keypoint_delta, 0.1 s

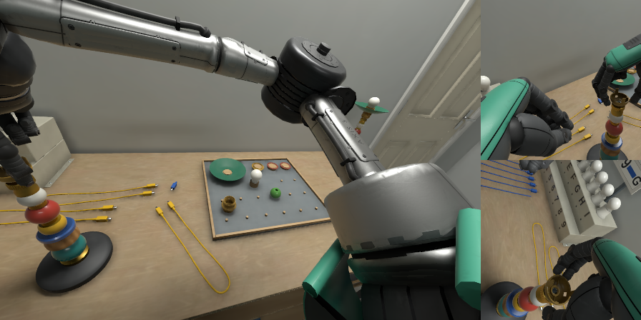R -306 203 200, 2 100 1, -91 2 41, 42, tips 15 18 124, 24 75 125, 6 76 125, -10 41 59, -22 40 54. L -458 154 126, 59 79 19, -1 25 -97, 0, tips 14 -43 124, 22 -52 126, 4 -52 125, -12 -51 122, -28 -53 109. Base. Head -41 24. Camera 471, 9 56 83, 99 -15 0

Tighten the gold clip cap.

R501499502507501529488501468t500500500i500501500m500500500r500500505l501498503 L500500500t501496499i499504499m500500500r500499500l500500500 B500500500
